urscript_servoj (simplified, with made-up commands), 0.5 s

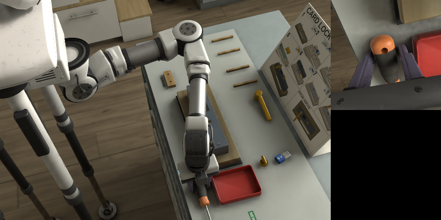R joints -14 92 98 122 92 82 -18, 518 -294 878, 0 1 -100, 100 -1 0, 41. Torso joints 666. Base. Camera 374 -911 2013, 8 64 -77, 97 -24 -10
servoj([-0.2436, 1.6067, 1.7165, 2.1354, 1.6142, 1.4363, -0.3156])
rq_move(160)
set_torso([0.666])
set_base([0.000, 0.000, 0.0000])

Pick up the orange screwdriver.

servoj([-0.2431, 1.6057, 1.7182, 2.1347, 1.6157, 1.4354, -0.3155])
rq_move(202)
set_base([0.000, 0.000, 0.0001])
